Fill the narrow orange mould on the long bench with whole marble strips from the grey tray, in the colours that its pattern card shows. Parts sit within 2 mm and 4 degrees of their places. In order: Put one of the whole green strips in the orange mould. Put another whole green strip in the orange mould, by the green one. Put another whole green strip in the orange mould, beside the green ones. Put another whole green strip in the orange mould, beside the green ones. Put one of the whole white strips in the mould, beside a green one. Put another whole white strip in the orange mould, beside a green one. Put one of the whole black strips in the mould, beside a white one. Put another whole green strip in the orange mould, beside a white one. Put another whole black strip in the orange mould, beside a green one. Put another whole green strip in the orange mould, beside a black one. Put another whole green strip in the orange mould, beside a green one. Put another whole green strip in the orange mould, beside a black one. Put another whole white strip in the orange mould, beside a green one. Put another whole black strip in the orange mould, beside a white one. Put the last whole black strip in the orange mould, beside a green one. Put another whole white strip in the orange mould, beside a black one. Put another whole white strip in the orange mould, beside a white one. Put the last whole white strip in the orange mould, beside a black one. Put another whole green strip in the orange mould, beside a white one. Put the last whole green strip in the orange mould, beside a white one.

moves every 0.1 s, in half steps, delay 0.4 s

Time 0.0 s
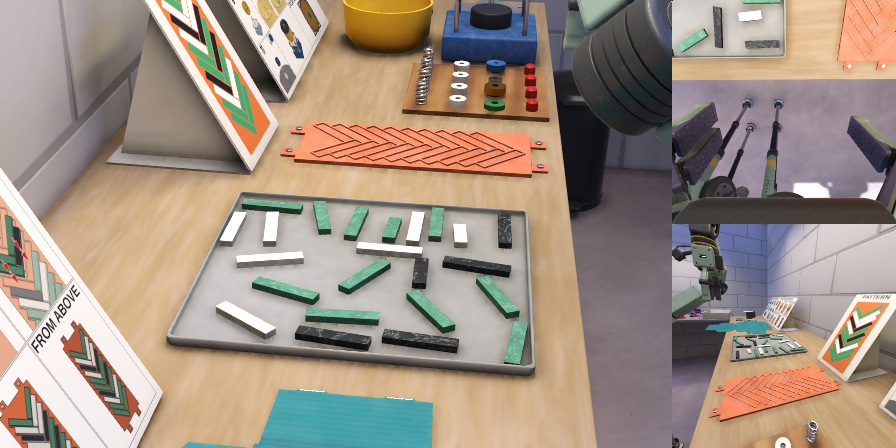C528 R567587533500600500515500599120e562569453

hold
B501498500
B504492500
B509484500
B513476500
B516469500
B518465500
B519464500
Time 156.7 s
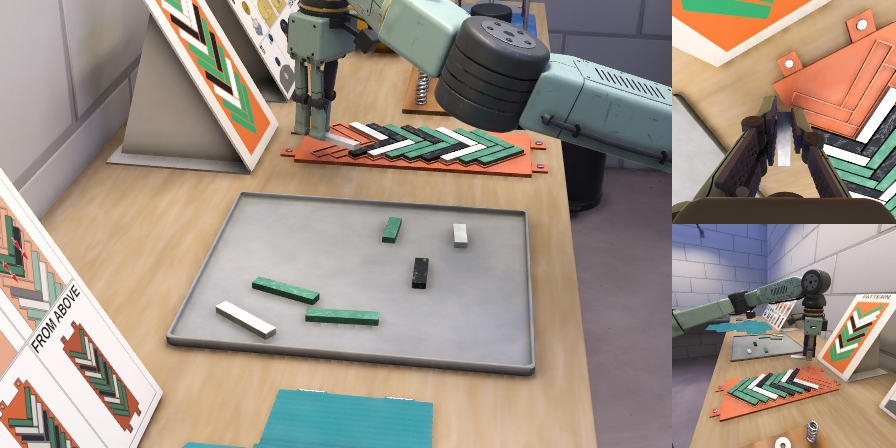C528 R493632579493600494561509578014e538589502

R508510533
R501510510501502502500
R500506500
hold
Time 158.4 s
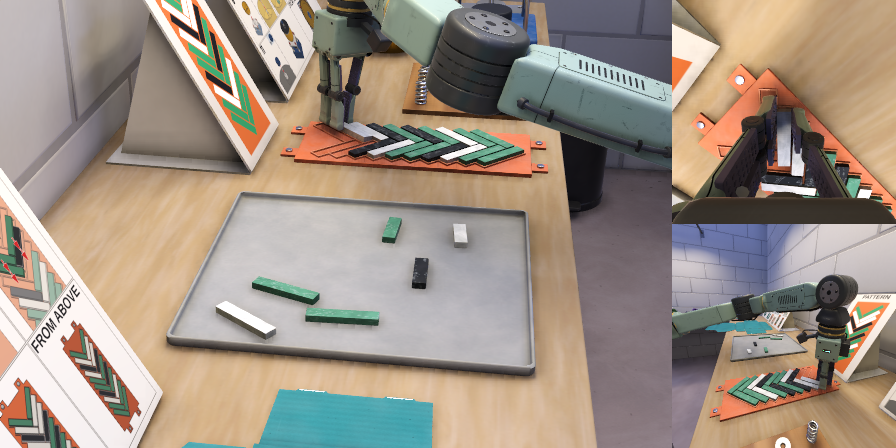C528 R500640604493600494580509560014e537593524

R500502500500500500510
R500502500500500500507
hold
R500502500
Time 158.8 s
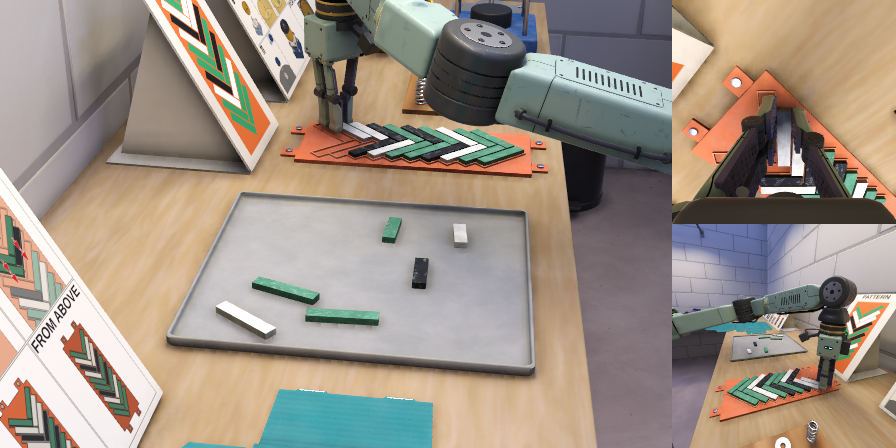C528 R500640604501600500580499560014e536596523

R500500500
R500490500
R499478496500498500500
R495474479500482500500
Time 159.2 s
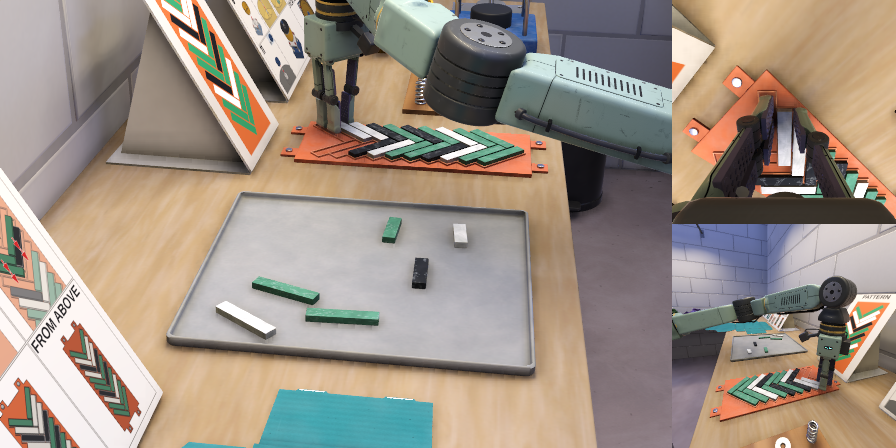C528 R500640603501600500580499560021e536596523

R488480455500464500500
R482486426500444500500
R479488406500428500500
R474486390500416500500
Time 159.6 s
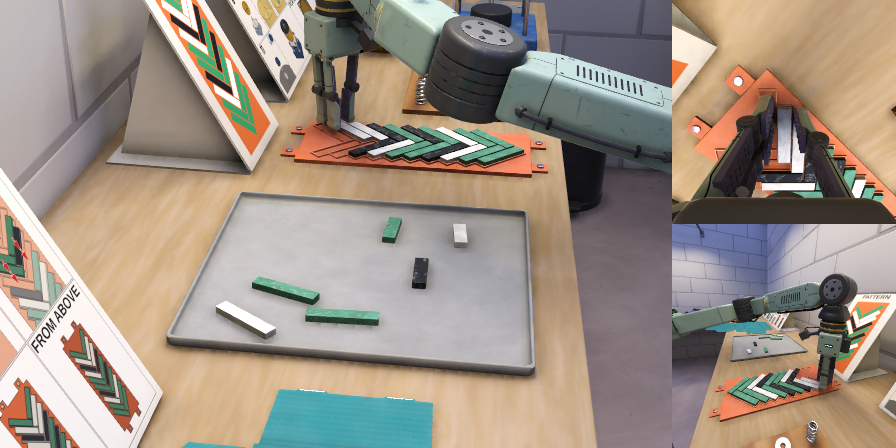C528 R500638603501600500580499560022e537594523

R475488388499414498500
R474490384499412498500
R474490386499412498500
R473492387497412499500
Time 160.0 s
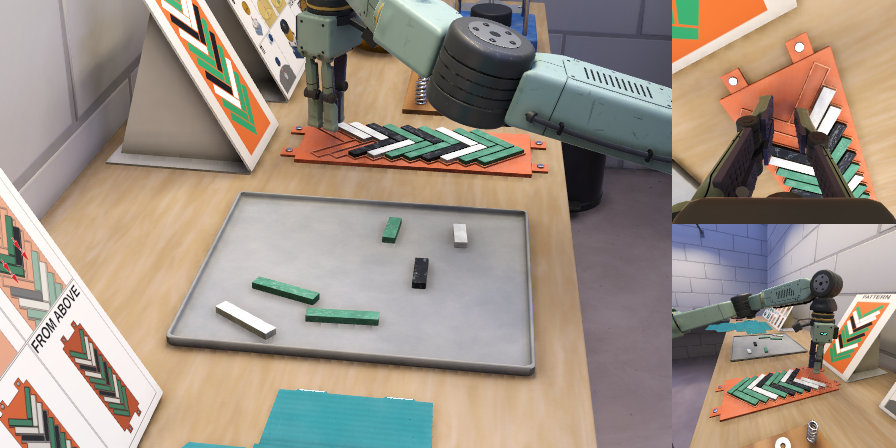C528 R496634588500600500549500587022e537592509

R473494389497412499500
R474498386499412498500
R475500388500414500500
R472500385498410501500
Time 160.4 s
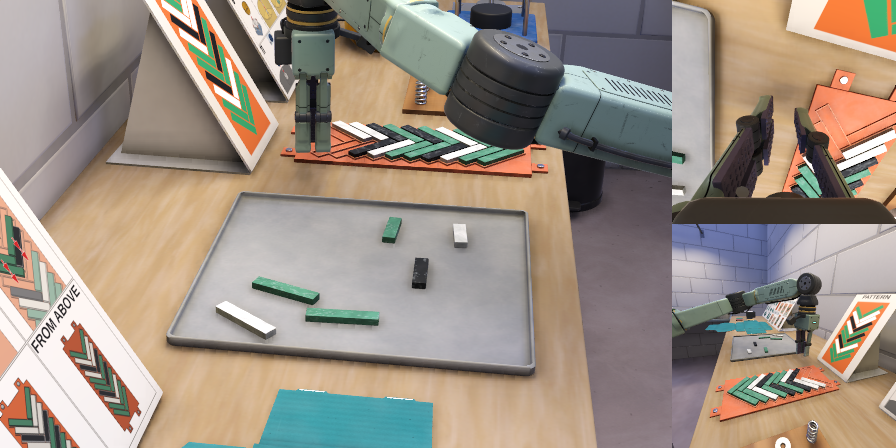C528 R491632563500600501484499599022e540589489

R473502389498412501500
R475504388500414500500
R474506384499412498500
R474508384499412498500
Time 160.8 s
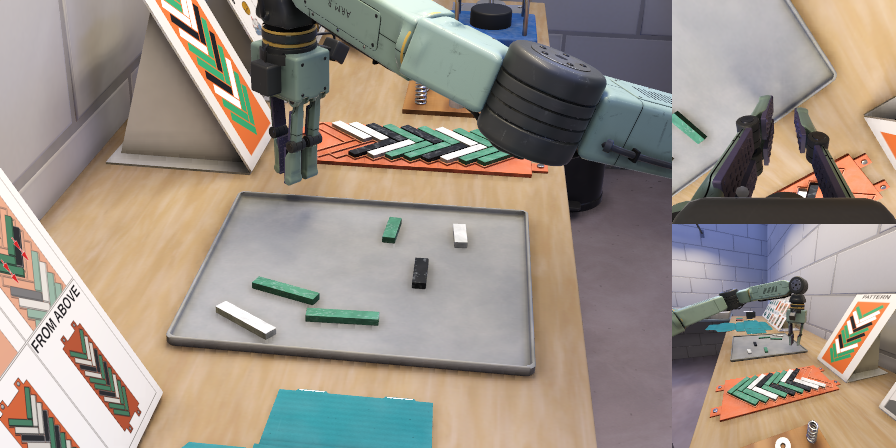C528 R485631538500600501426500567022e547586474

R473510389498412501500e523494470
R473510387498410501500e523494475
R476510390498416501500e515498482
R480514407498430501500
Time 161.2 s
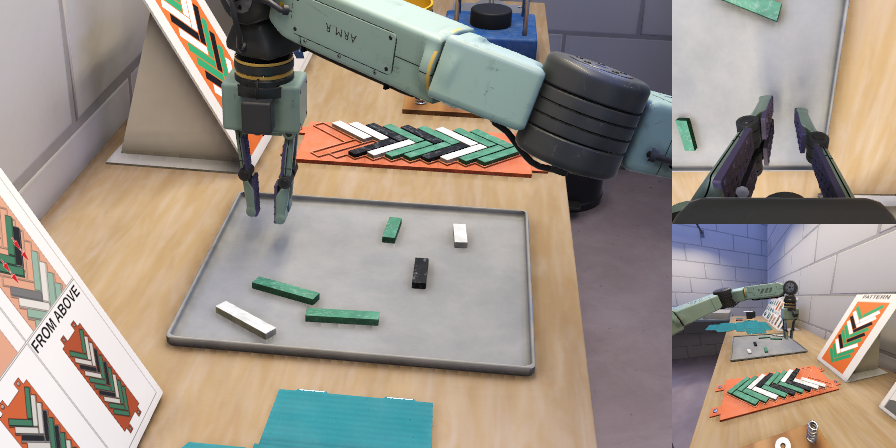C528 R479632513501600501400501506022e553585464

R486514435498450501500
R492512467498474501500
R497510491
R501506502500500500500
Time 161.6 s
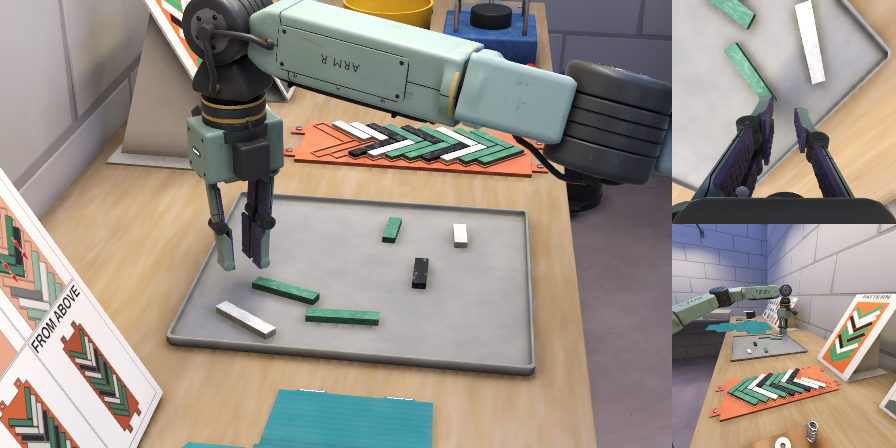C528 R473634488501600500417501444022e558584458

R501502502
hold
hold
R498510501
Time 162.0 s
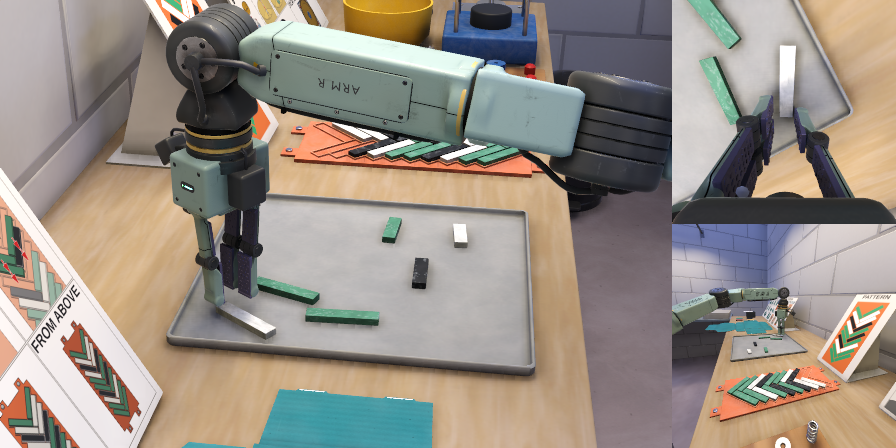C528 R471637479500600500433500426022e558586457

R497518499498502501500
R497518499
R499512498
hold
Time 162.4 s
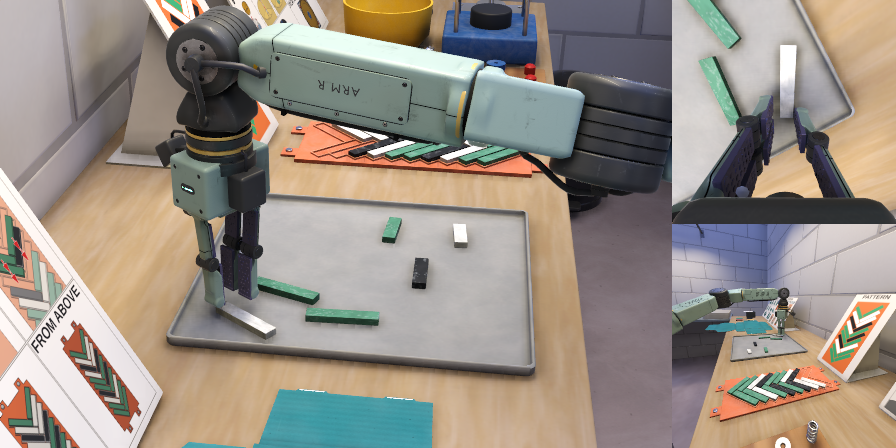C528 R471637479501600500433500426022e558586457

hold
R500500500500500500479
hold
hold
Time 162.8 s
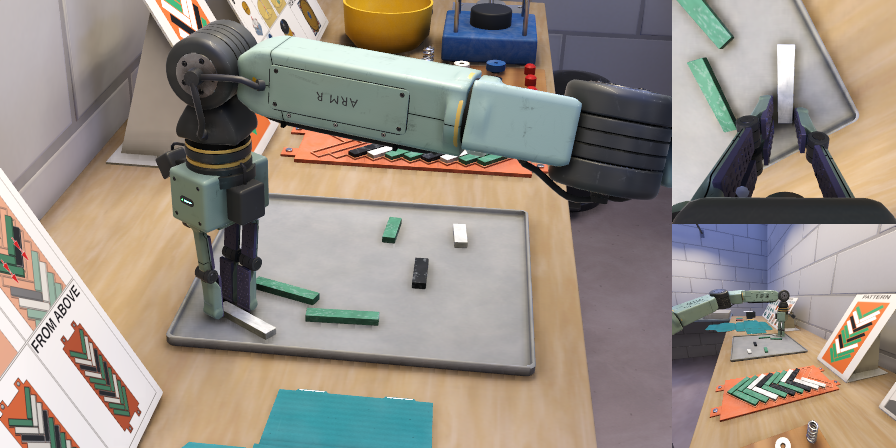C528 R471641479500600499432500426022e558587456

hold
hold
hold
hold
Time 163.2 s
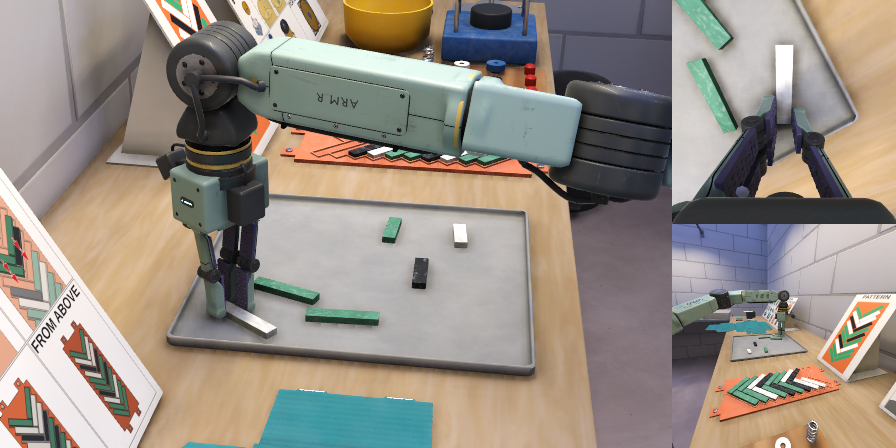C528 R471641479500600499432500426015e558587456

hold
R500482500
R501466504
R506470523502492499500
R512482547502482499500
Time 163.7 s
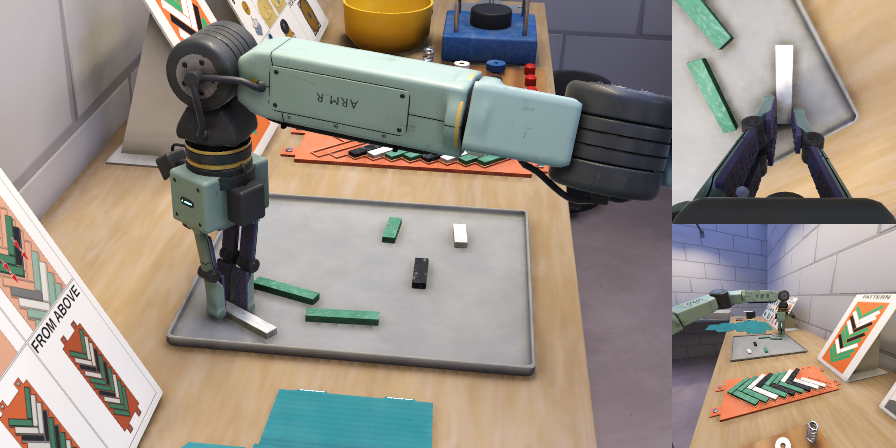C528 R471641479500600499432500426014e558587456

R522488573502470499500
R528488596504462499500
R532488609506458498500e491496512
R531490612506456498500e488500515
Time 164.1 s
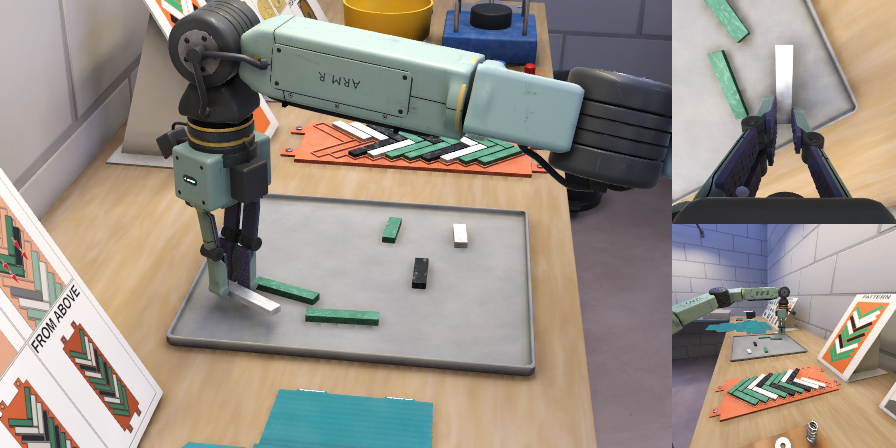C528 R472635483500600500436501423014e558585457

R531494612504454499500e483506519
R533494616504452501500e481506524
R533496616504454501500e478506529
R534498613506454500500e473512533
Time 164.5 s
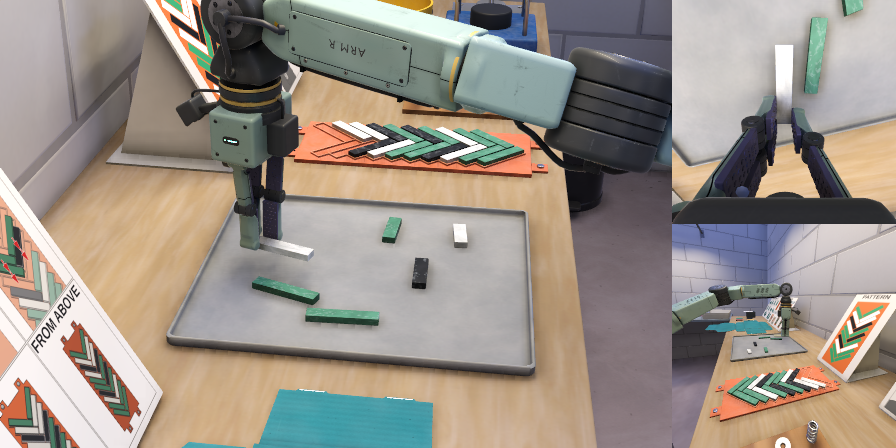C528 R478633504500600503460503408014e558582460

R534500615506454500500e474504539
R533502616504454501500e473506544
R532504614505454502500e471510549
R533508616505452502500e473502556
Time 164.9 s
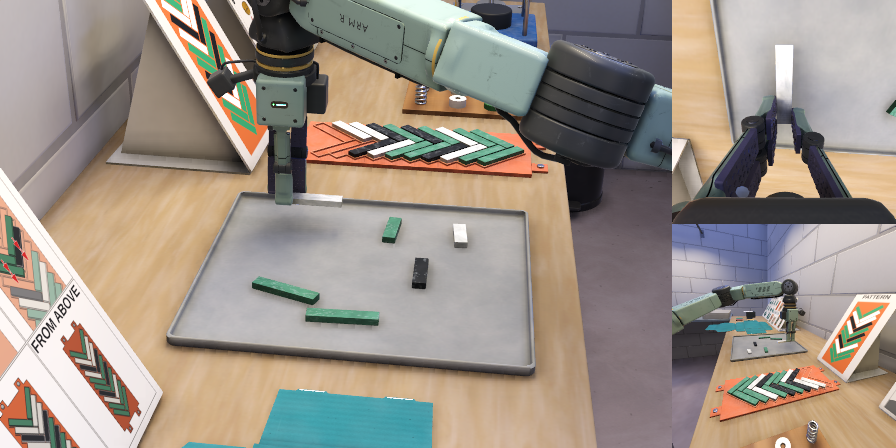C528 R485632529499600505494505400014e554583465

R533508616505452502500e470508564
R531508612503456503500e471512568
R525510589503464501500e480506558
R518510562503474501500
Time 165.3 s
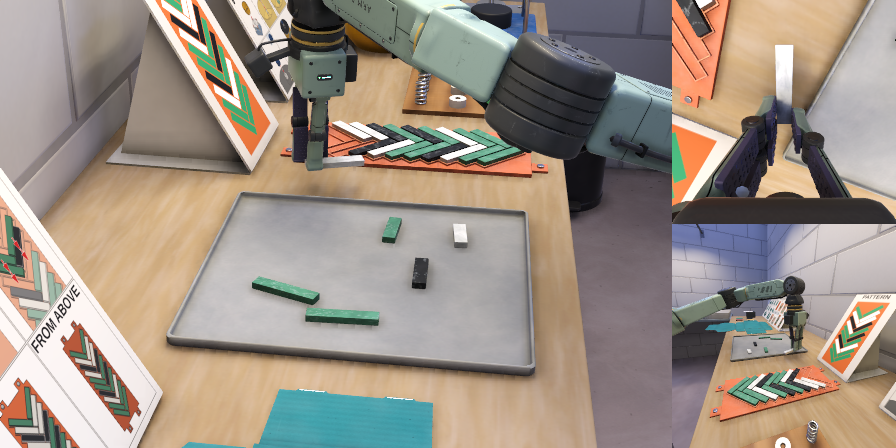C528 R493633554495600508529509405014e547584475

R509510533503486501500
R503510509
hold
R499502498
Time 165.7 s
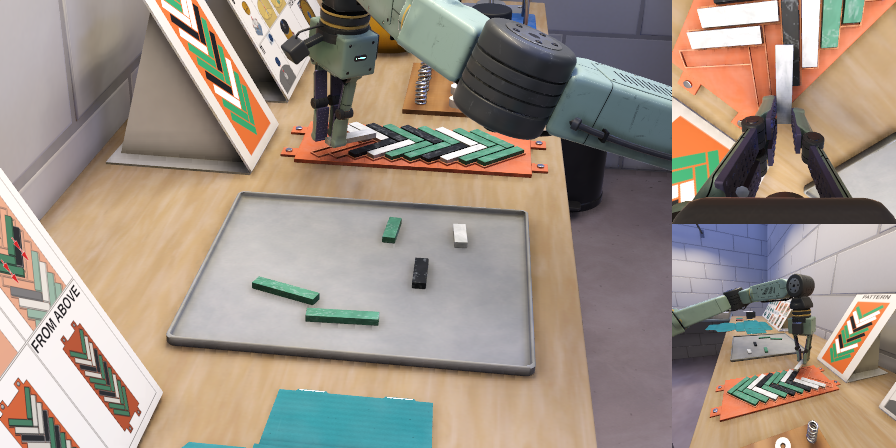C528 R499635576491599507556511418014e542585489

hold
hold
R500512500
R501522502
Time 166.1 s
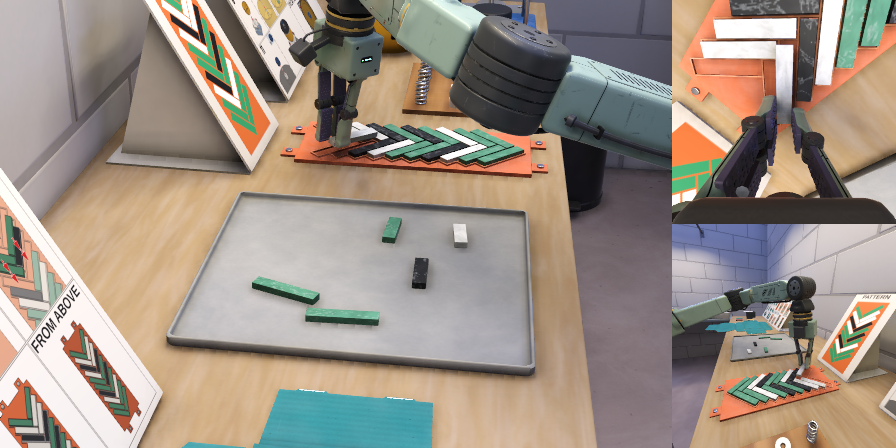C528 R500636579491599508559512420014e541586491

R503518503502500499500
R507508502503500497500
R506504498500500494500
R503504497495500491500
R500504500488500489500
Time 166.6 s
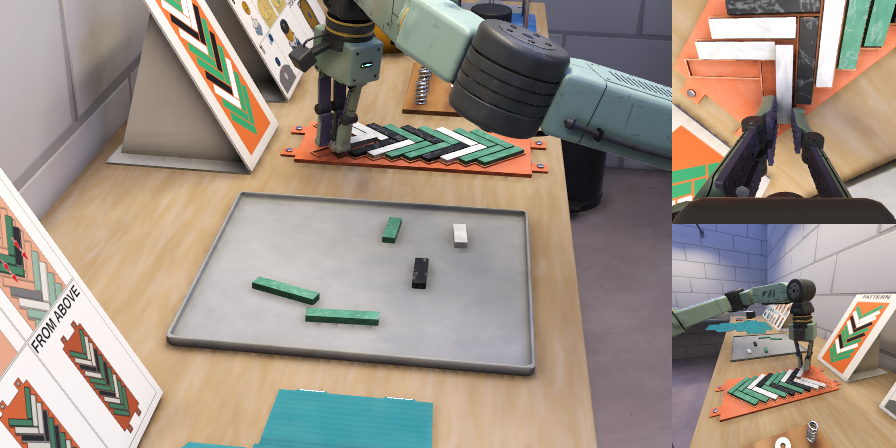C528 R500639579491599508559512420014e541587491

R497504503483500489500
R497504503
R498502501497500499500
hold
